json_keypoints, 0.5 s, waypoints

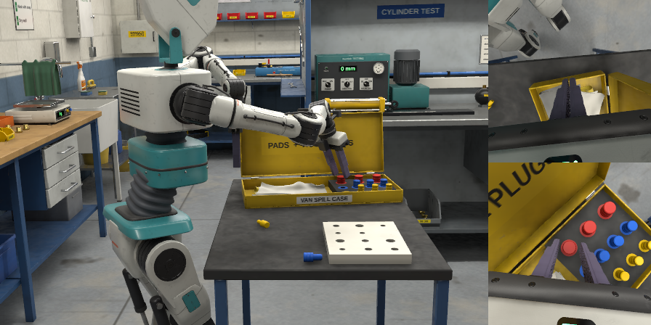R 659 -76 68, 42 8 -91, 19 -98 0, 42. L 310 45 125, 0 0 -100, 49 87 0, 3. Base. Camera -621 -1687 576, 47 85 -22, 87 -49 -3
{"right": {"points": [609.4, -85.3, 176.9, 653.4, -45.2, 68.1, 665.1, -106.3, 68.1]}, "left": {"points": [309.7, 45.8, 245.4, 315.2, 55.3, 125.4, 304.0, 35.6, 125.5]}, "base": [0.0, 0.0, 0.000]}

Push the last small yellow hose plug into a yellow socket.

{"right": {"points": [546.9, -131.1, 206.9, 585.6, -80.2, 101.8, 607.3, -129.9, 99.7]}, "left": {"points": [309.9, 46.0, 245.4, 316.2, 57.2, 125.4, 303.2, 34.3, 125.4]}, "base": [-0.1, 0.1, 0.000]}
